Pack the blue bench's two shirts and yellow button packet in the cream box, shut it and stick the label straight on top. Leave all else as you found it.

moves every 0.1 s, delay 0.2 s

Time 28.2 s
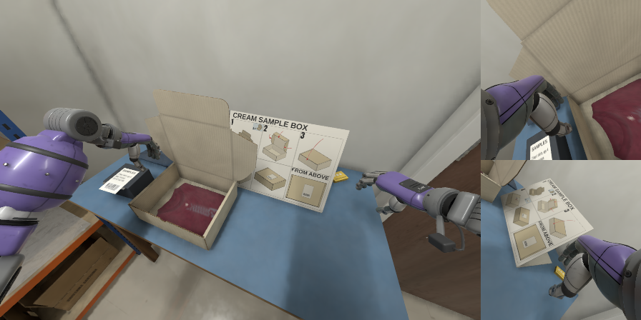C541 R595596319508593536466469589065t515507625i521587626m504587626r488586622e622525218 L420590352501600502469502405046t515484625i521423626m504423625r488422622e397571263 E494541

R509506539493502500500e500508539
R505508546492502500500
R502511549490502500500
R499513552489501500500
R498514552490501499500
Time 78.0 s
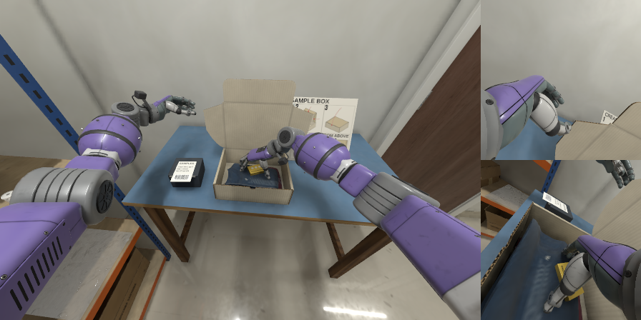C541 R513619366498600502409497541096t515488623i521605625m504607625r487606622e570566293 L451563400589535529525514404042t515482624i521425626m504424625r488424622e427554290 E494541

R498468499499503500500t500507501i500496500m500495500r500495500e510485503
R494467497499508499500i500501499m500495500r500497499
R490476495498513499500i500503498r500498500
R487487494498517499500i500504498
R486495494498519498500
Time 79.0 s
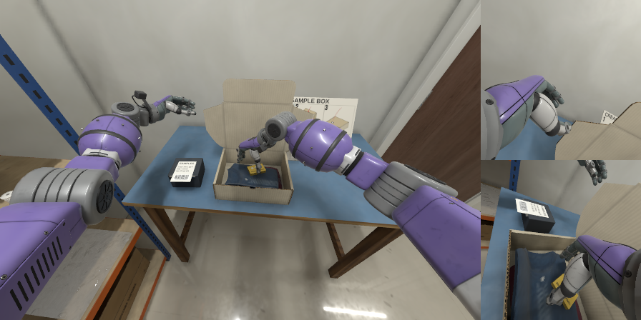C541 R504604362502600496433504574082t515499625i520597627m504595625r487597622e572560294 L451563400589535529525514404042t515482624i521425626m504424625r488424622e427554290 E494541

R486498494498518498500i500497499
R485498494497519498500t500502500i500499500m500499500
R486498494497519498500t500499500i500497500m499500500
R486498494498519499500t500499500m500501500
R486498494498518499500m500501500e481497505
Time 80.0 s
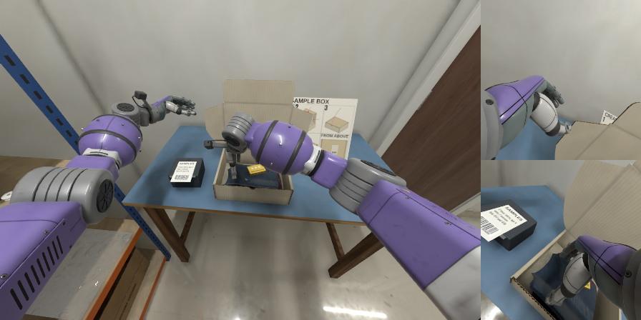C541 R490604356501599487492513599083t515498624i521595625m504596625r487597622e556562298 L451564400589535529525514404042t515482624i521425626m504424625r488424622e428554290 E494541

R500514500
R500512500500500500500
R500509500
hold
hold
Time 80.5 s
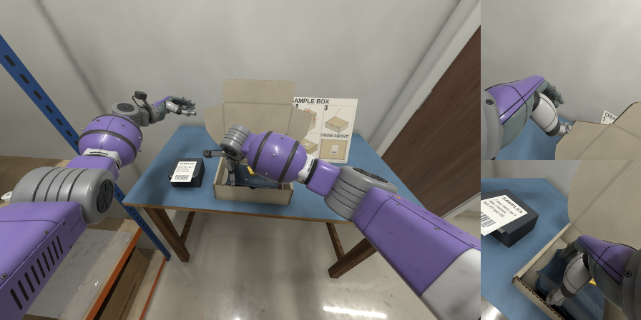C541 R490612356501599487493513599083t515498624i521595625m504596625r487597622e555565297 L451564400589535529525514404042t515482624i521425626m504424625r488424622e427554290 E494541

R500501500
hold
R500502500t500505500i500495500m500495500r500496500
R500503500
R500504501t500506500i500495500m500495500r500496500
R500503502t500506500i500495500m500495500r500496500
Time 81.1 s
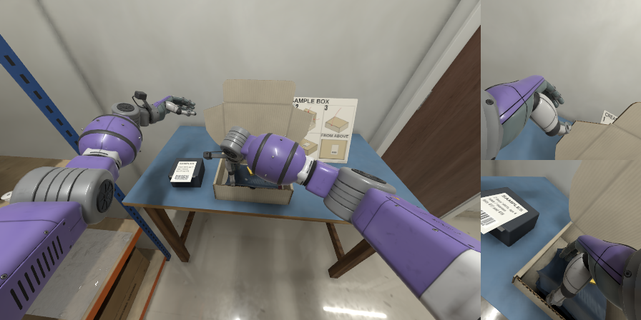C541 R490613356501599487493513599079t515499624i521593625m504594625r487594622e555566297 L451564400589535529525514404042t515482624i521425626m504424625r488424622e427554290 E494541

R501503502t500506500i500495500m500495500r500496500
R501502501501500500500t500506500i500495500m500495500r500496500
R501501501502501500500t500506500i500495500m500495500r500496500
R501500500503502500500t499506500i500495500m500495500r500496500
R502499500503502500500t499506500i500495500m500495500r500496500
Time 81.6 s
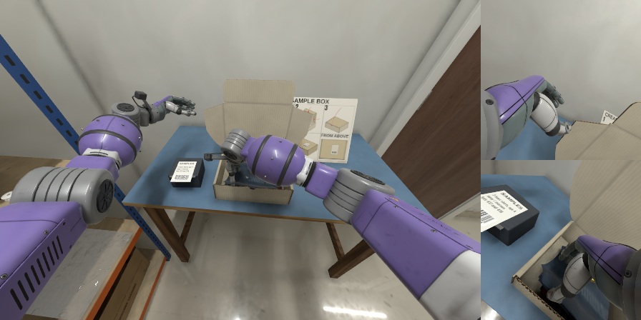C541 R490615357501599488494512599065t516506624i521585625m504586625r488588622e555566296 L451564400589535529525514404042t515482624i521425626m504424625r488424622e427554290 E494541

R502499499t499505500i500495500m500495500r500495500
R503499499502501500500t500505500i500495500m500495500r500495500
R504499499502502501500t500505500i500495500m500495500r500495500
R506500498502502501500t500504500i500495500m500495500r500495500
R507500498t500504500i500495500m500495500r500495500
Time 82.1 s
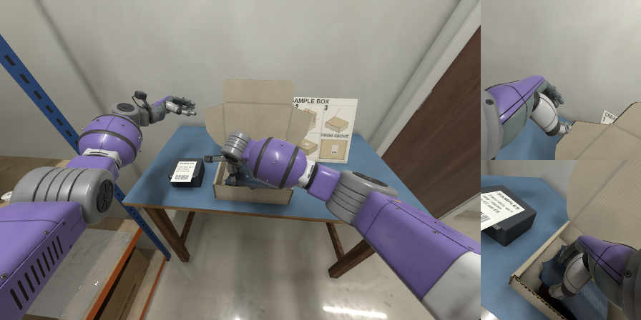C541 R491614357501600492497508600049t515513624i521577625m504578625r488581622e557567296 L451564400589535529525514404042t515482624i521425626m504424625r488424622e427554290 E494541

R508500498502501500500t500504500i500495500m500495500r500494500
R508499498502501500500t500504500i500495500m500495500r500494500
R509499498502502500500t500504500i500495500m500495500r500494500
R509499499t500504500i500495500m500495500r500494500e509498500
R509500499501501500500t500504500i500495500m500495500r500494500
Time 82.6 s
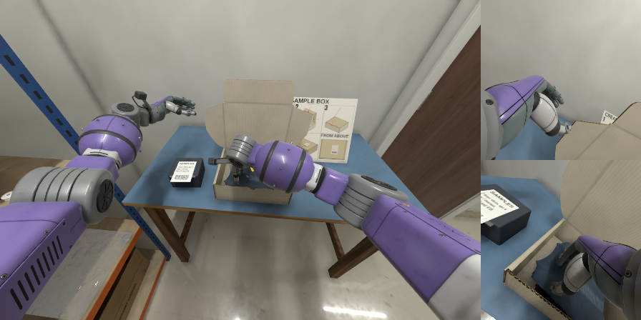C541 R495614356500600495499505600036t515519624i521570625m504571625r488573622e560568294 L451564400589535529525514404042t515482624i521425626m504424625r488424622e427554290 E494541

R509500498502501499500t500504500i500495500m500495500r500494500
R508499498502502500500t500504500i500495500m500495500r500494500
R507500498502502500500t500504500i500495500m500495500r500494500
R505500499t500504500i500495500m500495500r500494500
R503500499501501500500t500505500i500495500m500495500r500494499
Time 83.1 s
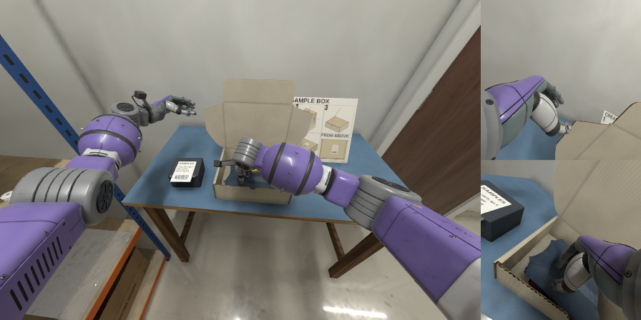C541 R500613355500600499502501600021t515525624i521561625m504562625r488563622e566568293 L451563400589535529525514404042t515482624i521425626m504424625r488424622e427554290 E494541

R502500499501501500500t500505500i500495500m500495500r500494499
R501500499501501500500t500505500i500494500m500495500r500494500
Rt499505500i500495500m500495500
Rt499505500m500495500r500497500
Rt500505500
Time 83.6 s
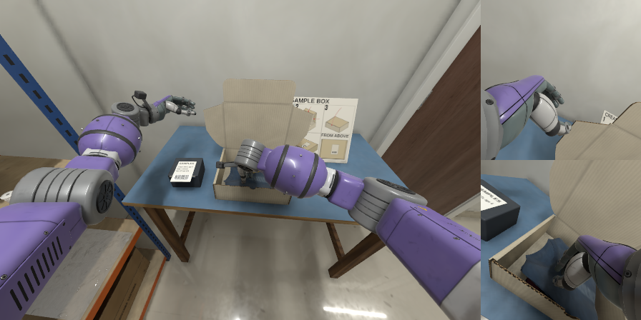C541 R501613354500600501504499600006t516532624i521553626m504554626r488553622e567568292 L451563400589535529525514404042t515482624i521425626m504424625r488424622e427554290 E494541

Rt500505500
Rt500505500
Rt500505500
Rt500503499i500497499m500499499
Rt501511496i499493497m500497498
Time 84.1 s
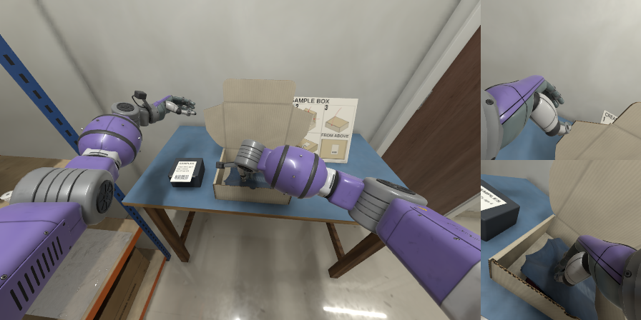C541 R501613354500600501504499600000t515539625i521551626m504550626r488551622e567568292 L451563400589535529525514404042t515482624i521425626m504424625r488424622e427554290 E494541

Rt501513495i499491497m500497498
Rt501506498i500496498m500499499
Rt501502499i500497499m501500500
R499500500m500500501
Ri500499499m500500501
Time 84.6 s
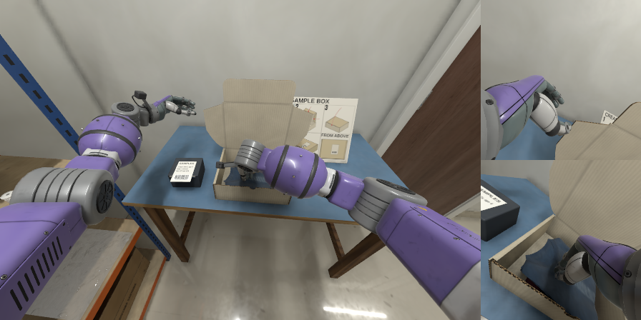C541 R501613354500600501504499600000t514540624i521549625m504549624r488551622e567568292 L451563400589535529525514404042t515482624i521425626m504424625r488424622e427554290 E494541

R500500500
R501498500t501504499i500501500
R501485501500499500500t501498500i500506501m500506501r499506501
R500470502500498500500t500484501i502519503m500515501r499515501
R499472500501492502500t501478500i501529501m500527501r500525500
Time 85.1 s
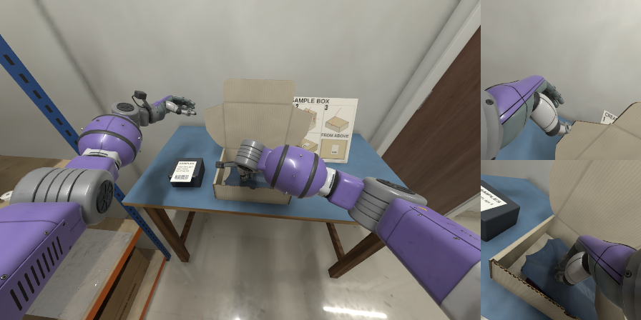C541 R501611355500600501503499600000t514539624i521549625m504551626r487553622e567567293 L451563400589535529525514404042t515482624i521425626m504424625r488424622e427554290 E494541

R499485497501485503500t500478499i500526500m500525499
R500494495501482504500t500486499i499517497r501511499e521495495
R499498495501482505500m500506499r500507499e520495494 L500500500
R499499495501481505500t500498500r500504500
R499499495502480505500
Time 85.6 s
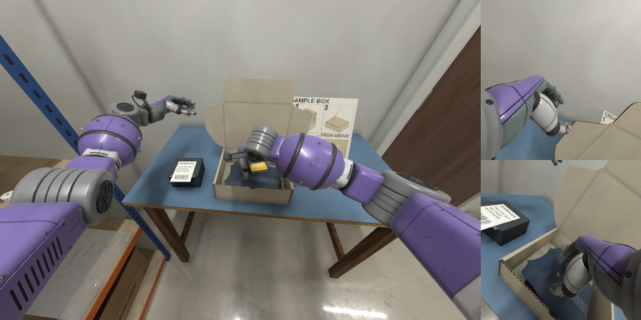C541 R500603353494600502479497598052t514513624i521579626m504580625r487578622e575563292 L451563400589535528525514404042t515482624i521425626m504424625r488424622e427554290 E494541

R500500495502481505500
R500500495501482504500
R499499495501481504500
R499499496501481505500
R499499496501482505500
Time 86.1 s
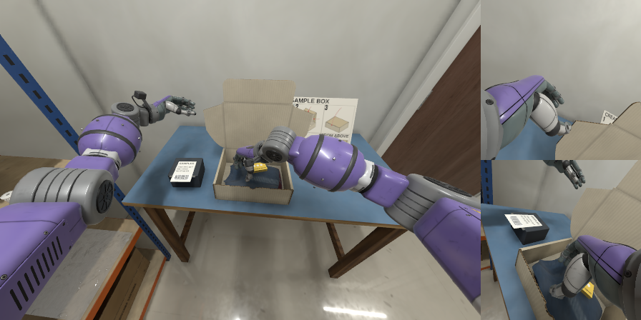C541 R499602350486599502447491584053t514513624i521580626m504580625r487581622e582562288 L451563400589535529525514404042t515482624i521425626m504424625r488424622e427554290 E494541

R499499495502482505500
R499499495502481505500
R500499495501481504500
R499499496501481504500
R498499496502481505500
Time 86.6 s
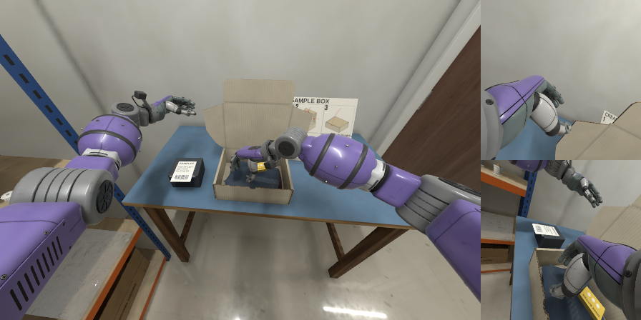C541 R499602348478597498422483561053t514513624i521580626m504580625r487581622e585561287 L451563400589535529525514404042t515482624i521425626m504424625r488424622e427554290 E494541

R499500495502481504500
R499501495501482504500
R499508496501484504500
R499516497501488503500
R499524498500493501500
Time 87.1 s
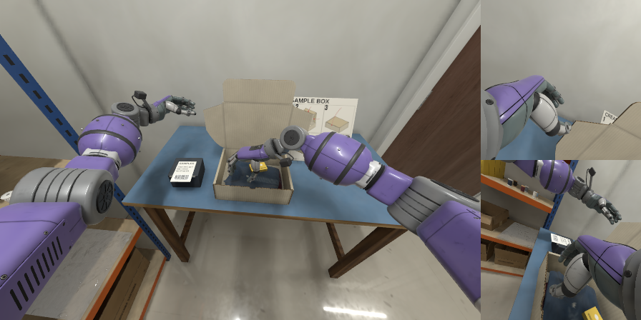C541 R498602346472596493409476535053t514513624i521580626m504580625r487581622e583563287 L451563400589535529525514404042t515482624i521425626m504424625r488424622e427554290 E494541

R500529500
R500527500e495508498
R501521500
R501516501
R501514501
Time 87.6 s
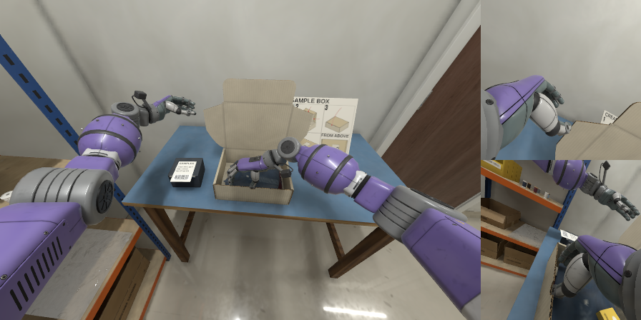C541 R498614345471595490407474526052t515513624i521580626m504580625r487581622e578569287 L451563400589535529525514404042t515482624i521425626m504424625r488424622e427554290 E494541

R503511502
R505511503
R507511505
R508511505t495496501
R506510504t492493502
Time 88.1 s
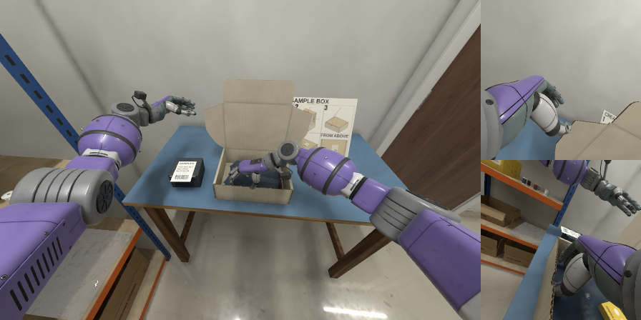C541 R499617347471595491407475527047t521518623i521580626m504580625r487581622e577570287 L451563400589535529525514404042t515482624i521425626m504424625r488424622e427555290 E494541

R503508502t489490502
R502501500501500500500t487488502
R502493499502500500500t485486501
R503480500502500500500t487487500
R503467501503501500500t494492499
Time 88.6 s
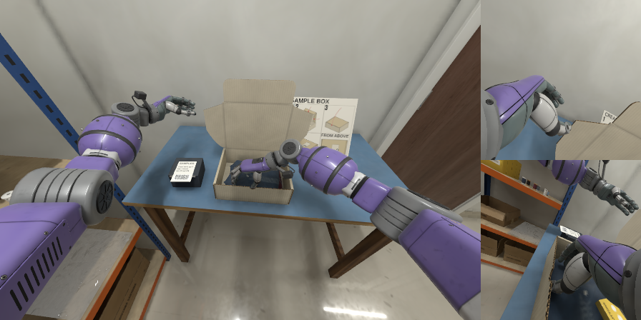C541 R501617347472595491407475527048t517518625i521580626m504580625r487581622e577570287 L451563400589535529525514404042t515482624i521425626m504424625r488424622e427554290 E494541

R510464506505502499500t504502499
R518467513506503499500t507506500e515481501
R526474519506503499500
R531478522506503498500t503503500
R529483520506503498500
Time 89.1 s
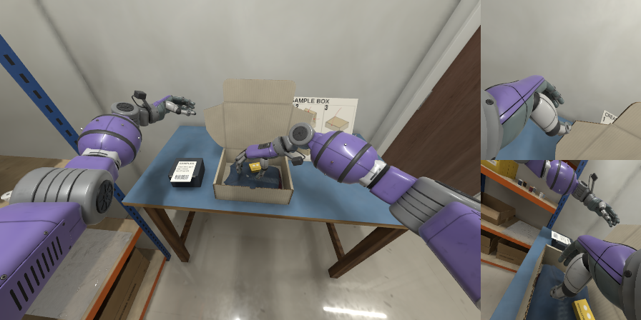C541 R508600352473596501408474528053t514512625i521580626m504580625r487581622e585562287 L451563400589535529525514404042t515482624i521425626m504424625r488424622e427554290 E494541

R523485517506503499500
R513493510503502499500
R505497504
hold
hold
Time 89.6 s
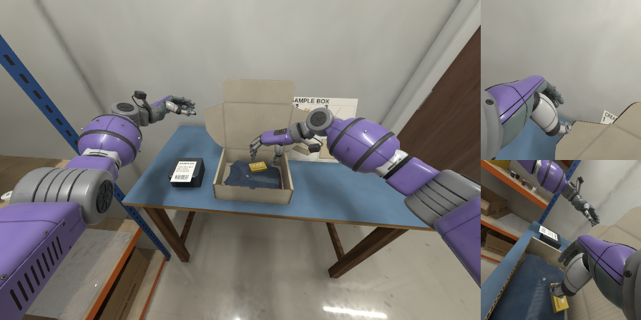C541 R518594359476597509408474530052t515513625i521580626m504580625r487581622e588558286 L451563400589535529525514404042t515482624i521425626m504424625r488424622e427554290 E494541

R485503493498498505500t500502500i500497500m500498500r500498500
R470506486496496510500t500505500i500495500m500495500r500495500
R458509481494494513500
R455508480493494514500t500507499i500496499m500498499e482518502
R454509479493494514500t500501500i500499500m500499500
R456512479493494514500
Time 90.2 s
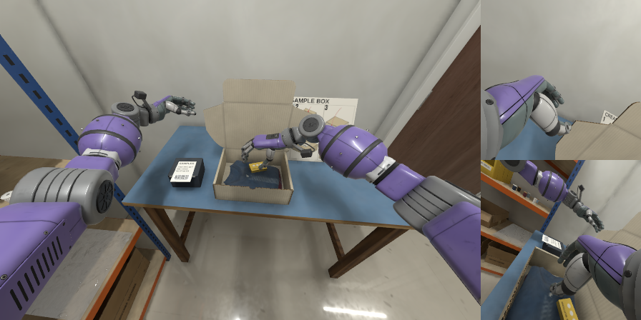C541 R504596353462592501411463526043t515518625i521576626m504576625r487576622e582565287 L451563400589535529525514404042t515482624i521425626m504424625r488424622e427554290 E494541

R469521485495496510500
R484530493498498505500
R495533499
R499533500
R501527500
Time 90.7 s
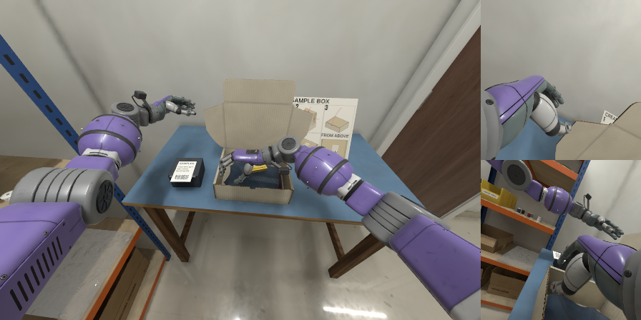C541 R488606346447584490417450523042t515518625i521575626m504575625r487576622e572576285 L451563400589535529525514404042t515482624i521425626m504424625r488424622e427554290 E494541

R500521500
R500516500
R501515500e497502500
R507511500e502500499
R513504500
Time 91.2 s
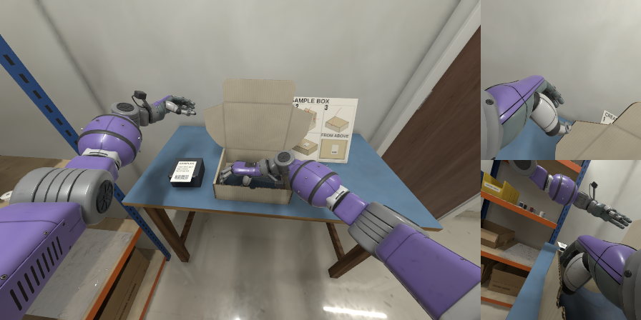C541 R488618346447584490417450523041t516519625i521575626m504575625r487576622e568580284 L451563400589535529525514404042t515482624i521425626m504424625r488424622e427554290 E494541

R516501499t498499500
R517501499
R517500499
R518500499499500499500
R519500498t499499500
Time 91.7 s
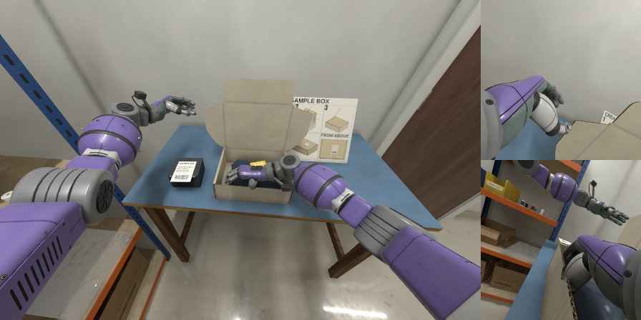C541 R494621345447584490417450523041t515519625i521575626m504575625r487576622e571580283 L451563400589535529525514404042t515482624i521425626m504424625r488424622e427554290 E494541

R520500498499500499500
R520500498
R519500499500500498500
R519501499
R520500499499500498500
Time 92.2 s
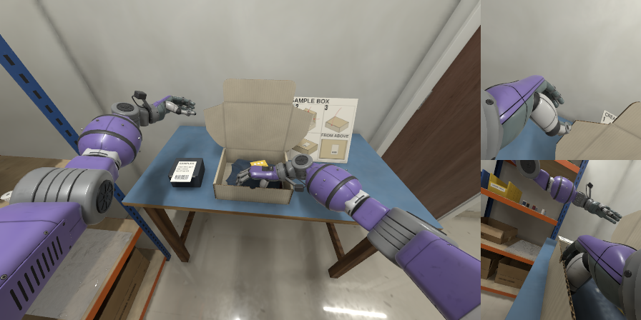C541 R505621344448585490416452524042t515519625i521575626m504575625r487576622e578578280 L451563400589535529525514404042t515482624i521425626m504424625r488424622e427554290 E494541

R520500499t500499500
R518500499500500499500e510494498
R512501499500500499500t501500500
hold
hold
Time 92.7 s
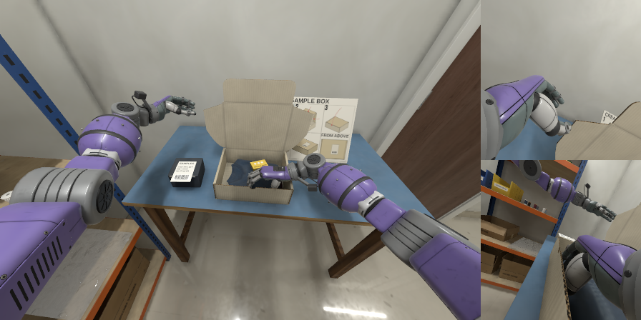C541 R515621343451586489414454525042t515518625i521575626m504575625r487576622e583576278 L451564400589535529525514404042t515482624i521425626m504424625r488424622e427554290 E494541

R500500500
R500498500
R500489499500500499500
R499477498500500498500
R500466499502501497500
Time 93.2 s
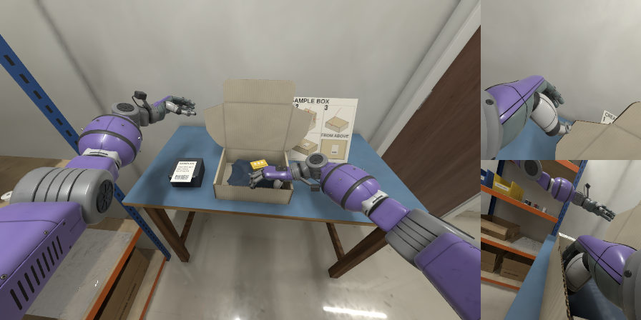C541 R515619343451587489414455524042t515518625i521575626m504575625r487576622e584576278 L451564400589535529525514404042t515482624i521425626m504424625r488424622e427554290 E494541

R502460501504503497500
R506455504504505497500
R511458507503507499500e519480497
R520470513499510503500e516486496
R528483519494513507500e511494494
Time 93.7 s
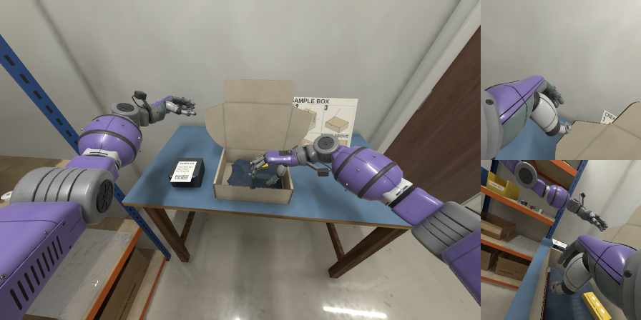C541 R518599345456590497414458528042t515518625i521575626m504575625r487576622e593567277 L451564400589535528525514404042t515482624i521425626m504424625r488424622e427554290 E494541

R535491520491515510500e508498493
R539491519491515510500
R542491517491515509500
R544491516490514509500
R547489516490514509500
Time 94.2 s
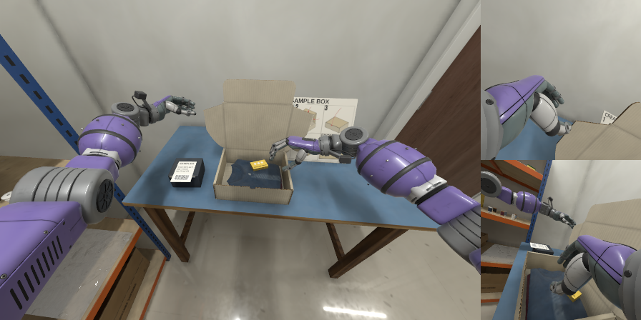C541 R533592353443582498429452552042t515518625i521575626m504575625r487576622e598565274 L451564400589535529525514404042t515482624i521425626m504424625r488424622e427554290 E494541

R547489516490514509500
R546488516490514509500
R543487516490514508500e506490501
R540486516490514509500e505489502
R536486517490514509500
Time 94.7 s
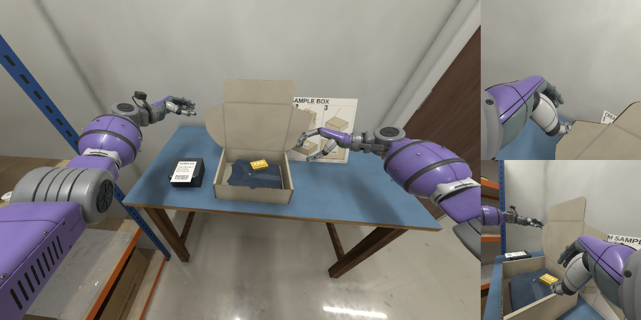C541 R557586362430571501454454576042t515518625i521575626m504575625r487576622e601563272 L451564400589535529525514404042t515482624i521425626m504424625r488424622e427554290 E494541

R530486518491514510500
R525486518492515510500
R520486517493515510500
R516485517493515510500
R510486517493516510500
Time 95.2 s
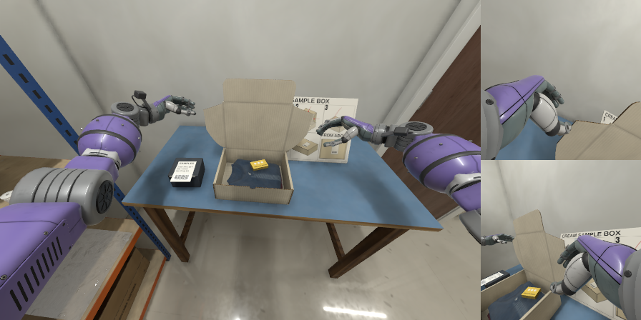C541 R574577371419558510484462591042t515518625i521575626m504575625r487576622e601558274 L451563400589535529525514404042t515482624i521425626m504424625r488424622e427554290 E494541

R506486516494516510500
R502487515494516510500
R500487514495516510500
R498488513495516509500
R496489511495516509500
